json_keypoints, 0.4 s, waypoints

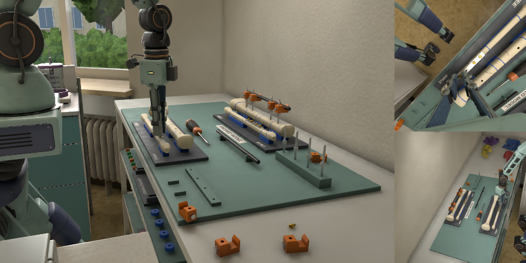R 346 66 85, 1 0 -100, 55 84 0, 16. Base. Camera 130 -842 357, 32 90 -29, 94 -34 0
{"arm": {"points": [345.0, 65.6, 205.1, 335.7, 50.7, 85.0, 355.5, 81.1, 85.1]}, "base": [0.0, 0.0, 0.000]}

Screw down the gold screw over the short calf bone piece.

{"arm": {"points": [345.2, 65.4, 197.8, 335.9, 50.5, 77.7, 355.9, 81.0, 77.9]}, "base": [0.6, -0.5, 0.000]}
